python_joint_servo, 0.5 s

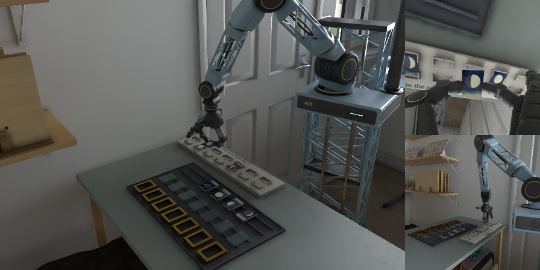R joints 17 45 -34 123 45 24 8, 413 -403 80, -7 -9 -99, -6 -99 9, 36, tips 0 -31 158, 30 116 164, 0 28 161, -30 116 164. Torso joints 578. Base. Camera 1634 594 882, -68 -59 -43, -64 77 -3
arm.servo_j([0.292, 0.782, -0.596, 2.147, 0.789, 0.414, 0.147])
arm.gripper.move(0.036)
arm.move_thumb(0.000, -0.031, 0.158)
arm.move_index(0.030, 0.116, 0.164)
arm.move_middle(0.000, 0.028, 0.161)
arm.move_ring(-0.030, 0.116, 0.164)
torso.move(0.578)
base.move(0.000, 0.000, 0.000)

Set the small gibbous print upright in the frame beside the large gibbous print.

arm.servo_j([0.296, 0.846, -0.613, 2.133, 0.873, 0.424, 0.254])
arm.gripper.move(0.032)
arm.move_thumb(0.000, -0.029, 0.158)
arm.move_middle(0.000, 0.026, 0.160)
